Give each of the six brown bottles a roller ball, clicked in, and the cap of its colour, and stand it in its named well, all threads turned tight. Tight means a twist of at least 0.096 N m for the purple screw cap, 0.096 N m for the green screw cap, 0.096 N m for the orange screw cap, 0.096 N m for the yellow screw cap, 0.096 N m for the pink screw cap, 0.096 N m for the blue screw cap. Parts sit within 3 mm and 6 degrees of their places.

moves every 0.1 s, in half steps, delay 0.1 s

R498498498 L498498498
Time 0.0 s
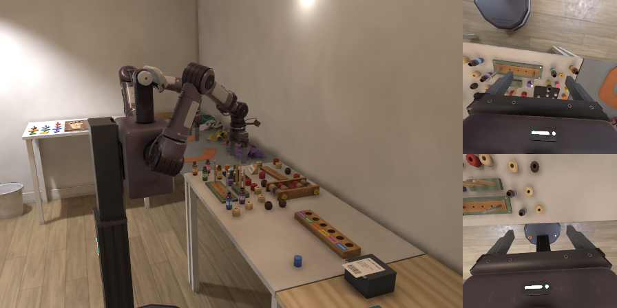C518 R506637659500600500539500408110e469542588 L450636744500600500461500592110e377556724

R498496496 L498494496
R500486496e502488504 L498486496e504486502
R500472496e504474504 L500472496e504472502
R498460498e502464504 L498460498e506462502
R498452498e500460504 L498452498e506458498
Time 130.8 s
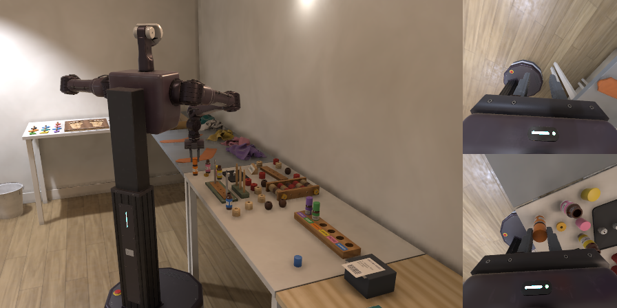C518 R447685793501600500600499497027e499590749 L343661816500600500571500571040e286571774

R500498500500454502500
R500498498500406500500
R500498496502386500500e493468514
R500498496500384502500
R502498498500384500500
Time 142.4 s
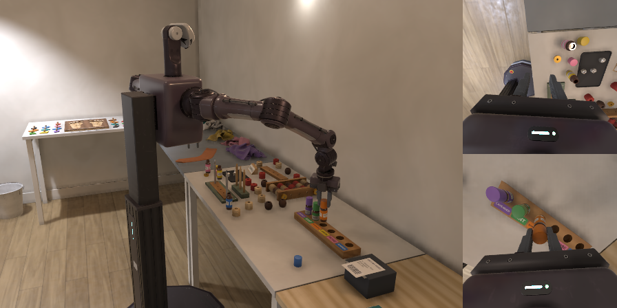C518 R593675620506599512587500451028e534569576 L446661783500600500598500521040e375572779

hold
R498496502
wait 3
R498514498
R498526496
R498522496
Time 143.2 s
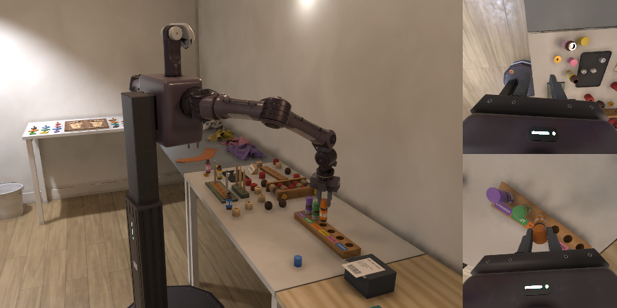C518 R593676620506599512587500451028e534569577 L445661783500600500598500521040e375572779

R496510496
R494504496
R494502496
R496504498496500502500
R500506502494500502500
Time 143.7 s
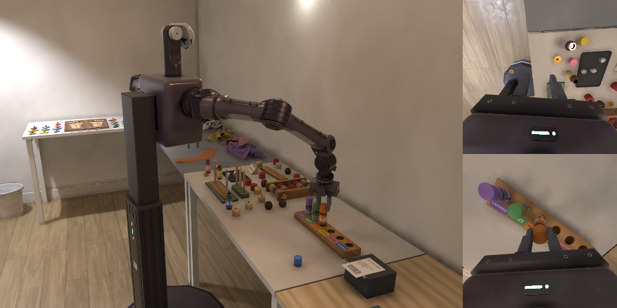C518 R593680619506599512587500451028e535571577 L446661783500600500598500521040e375572779

R498506502496500502500
hold
hold
hold
R498496500
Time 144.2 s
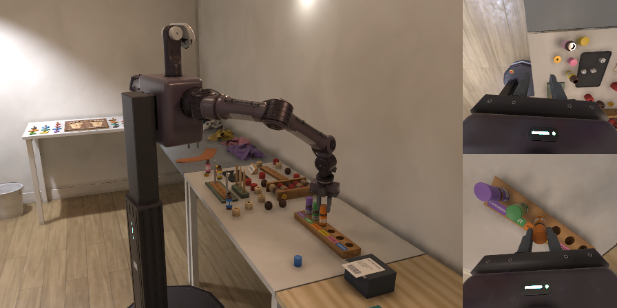C518 R593681620506599509587500451028e536571579 L446661783500600500598500521040e375572779

R498498502498500502500
R500504506492500506500
R504510510486498507500e526516551
R502514510488498507500
R500514506492500506500
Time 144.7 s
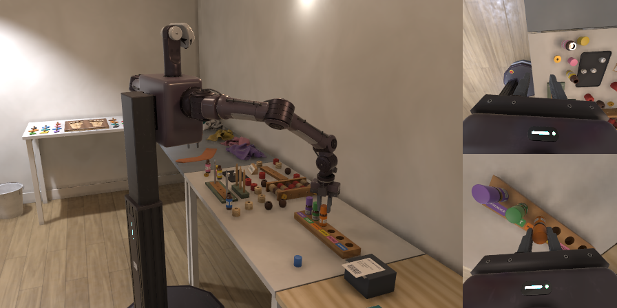C518 R594682621502600503587500451028e539572585 L445661783500600500598500521040e375572779

R498516500
R496518494500508500500
R496518490500550500500
R497524486500596500500
R497526486500616502500
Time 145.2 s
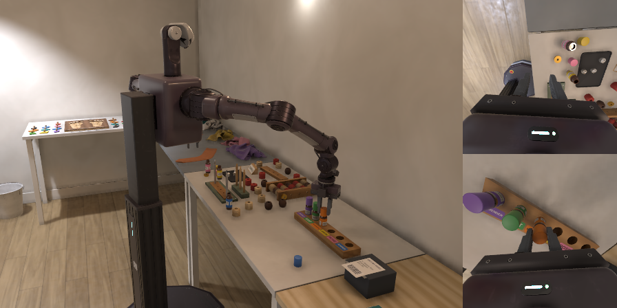C518 R594685621500600500579500438028e541575589 L445661783500600500598500521040e375572779

R497526488498618502500
R497526488498620502500e498524502
R496524490498612502500e496520502
R496518496500570500500e502514502
R496512502500526500512
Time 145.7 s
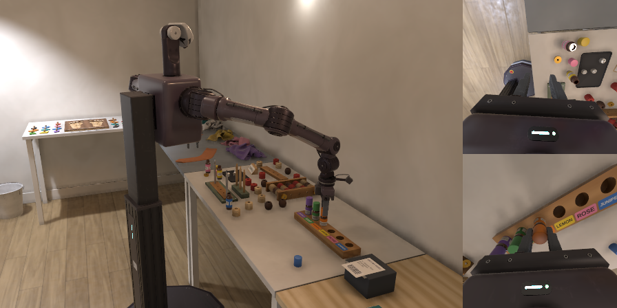C518 R595685621499600500483500401028e540580588 L445661783500600500598500521040e376571779

R496510504
hold
hold
hold
hold
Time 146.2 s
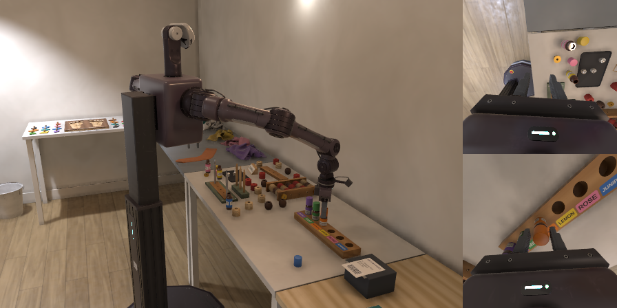C518 R594687622499600500472499404040e540581588 L446661783500600500598500521040e375572779

hold
hold
hold
hold
hold
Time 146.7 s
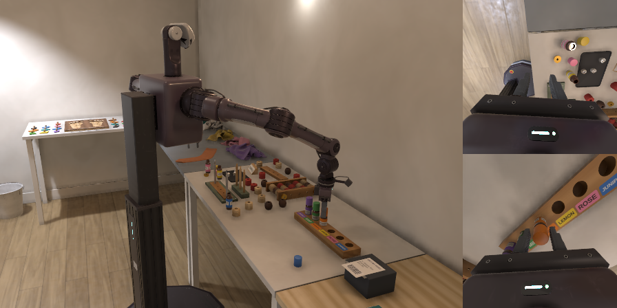C518 R594686622499600500472500404040e540580587 L445661783500600500598500521040e375572779

R498476498500486500500 L520500505500496500490
R494452498500468500500 L544504512500490500500
R478432497500450500500 L567520519500482500500
R460422496500436500500 L583536524500478500500
R434428493500432500500 L593548528500478500500
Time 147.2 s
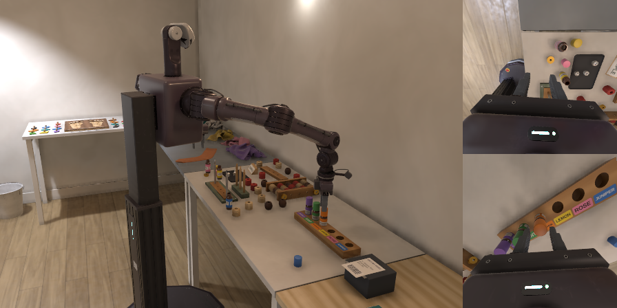C518 R592677622499600500494500400040e538576583 L455663785500600500596500529040e385570784

R410440490500432500500 L597552528502476498500
R396454488500430500500 L599554528502476498500e620514513
R392466487500430500500 L599554528500476498500e624520503
R392476489500430502500 L599556530500478498500e620528491
R398484492500432502500 L595556528502478498500
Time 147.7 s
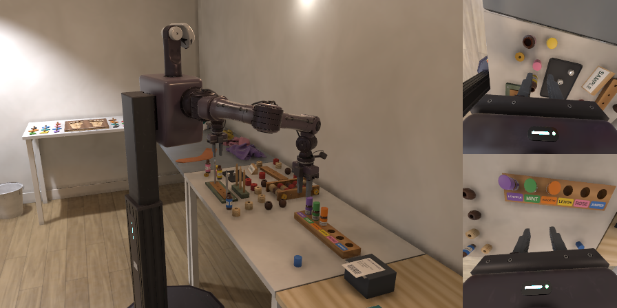C518 R569662620501600500557500418040e525571565 L482677793499600500587501549030e417573788

R414494492500440502500 L587552526502476498500
R436502493500452502500 L575544523500476498500
R464502496500472502500 L553536518500480500500
R488500497500490500500 L536526512502484500500
R496500500 L516512507502490498500
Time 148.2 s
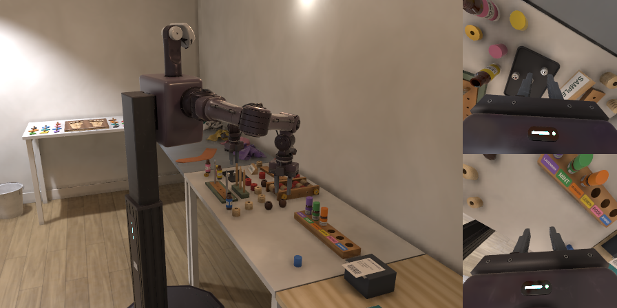C518 R550660619500600500589500455040e516572557 L504691799499600499575501566030e443584780

L502502502
hold
hold
L494520502
L492540502
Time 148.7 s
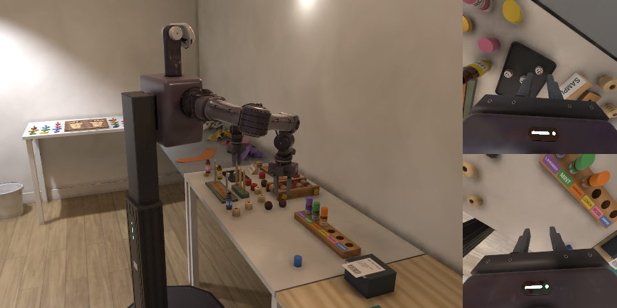C518 R549661619500600500590500456040e515572557 L507693800500600500572500570030e446585778

L492538500
L496524500
L496512500
L496502498
hold
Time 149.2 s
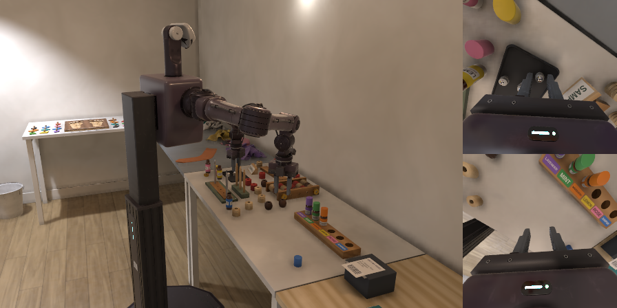C518 R550661619500600500590500455040e515572557 L506701800500600500572500570030e448590776

L496498500500500500470
hold
hold
hold
hold
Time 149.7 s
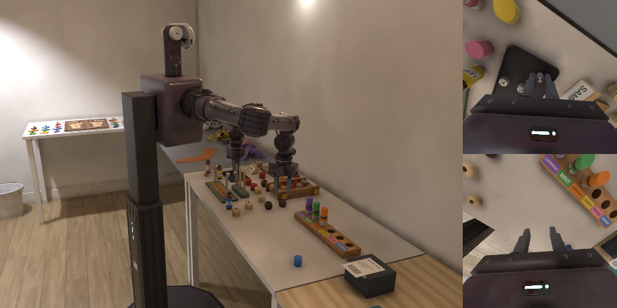C518 R550661619500600500590500455040e515572557 L506701800500600500572500570018e448590776

hold
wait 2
L486476499498482498500
L474452499496462496500
L458426500494440492500e422462543
L446410500494424490500
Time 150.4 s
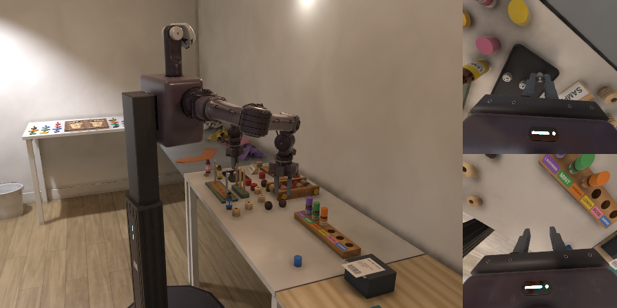C518 R550661619500600500590500455040e515572557 L504696800502600499561500579017e442588780

L434400499497418488500
L424404501497416488500
L410426502499416488500
L398458502501416488500
L400500504503416488500
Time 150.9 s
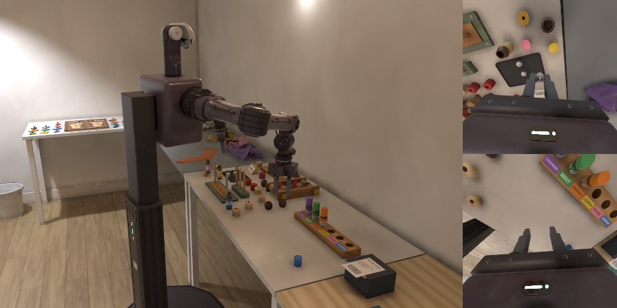C518 R549661619500600500590500455040e515572557 L485672801514599502489499599017e407578788

L416532504505418488500
L440540503504426490500
L462534502504440494500
R500500498 L482518501504466496500
hold
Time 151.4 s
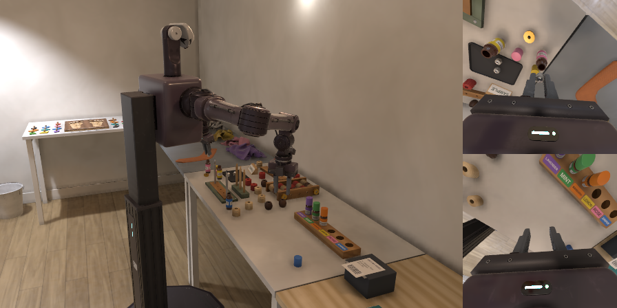C518 R549660619500600500590500455040e516572557 L465678802516597517426500568017e387577784

L496498498500498500500
hold
L498500500
hold
L498510498
